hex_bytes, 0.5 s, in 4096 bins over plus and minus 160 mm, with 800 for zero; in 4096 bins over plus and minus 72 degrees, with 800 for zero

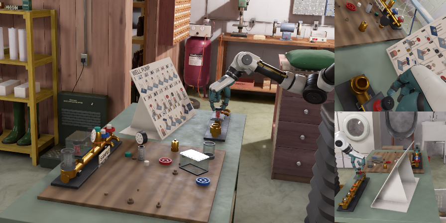R 239 482 1743, 1 100 1, -95 1 -30, 15, tips 15 26 124, 15 68 125, 7 43 74, -10 40 65, -22 39 59. Base. Camera 1482, 1 28 96, 100 -4 0

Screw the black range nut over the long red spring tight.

7EE8118037FA7F927CD6D800800800800800800800800800800800800800800800800800800
